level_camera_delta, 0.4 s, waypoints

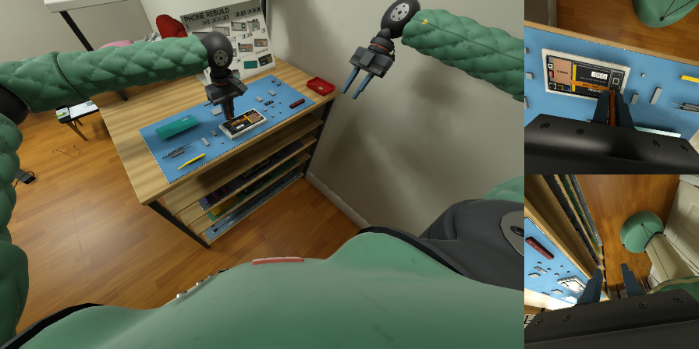R 306 350 573, -39 87 -31, 62 0 -79, 34. L -124 422 545, 0 100 0, -80 0 -60, 12. Base. Camera 507, 0 83 55, 100 0 0

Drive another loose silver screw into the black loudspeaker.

R500500500 L501500501500398500488 B500500500
